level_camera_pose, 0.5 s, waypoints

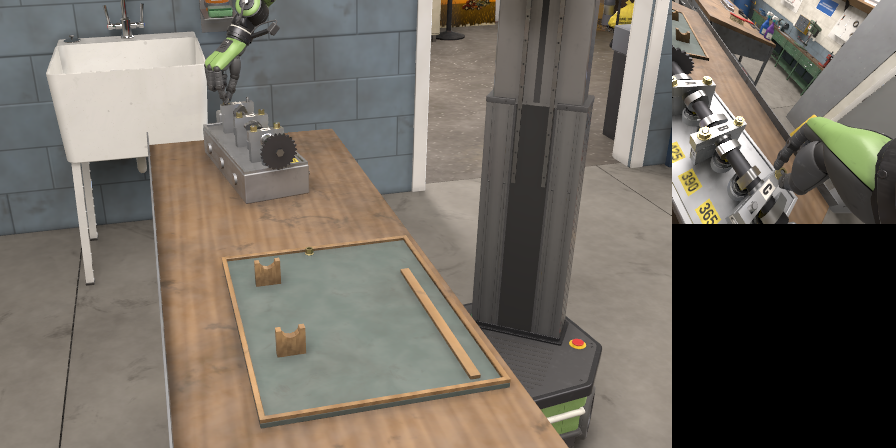R -272 544 1865, 0 100 -1, -72 -1 -69, 0, tips 7 38 124, 23 55 126, 7 45 70, -10 42 62. Base. Camera 1562, -1 43 90, 100 1 0
R432636716500600499428499431000t500500500i500500500m500500500r500500500 B500500500

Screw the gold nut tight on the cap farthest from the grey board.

Rt511506497i495494497m500500499
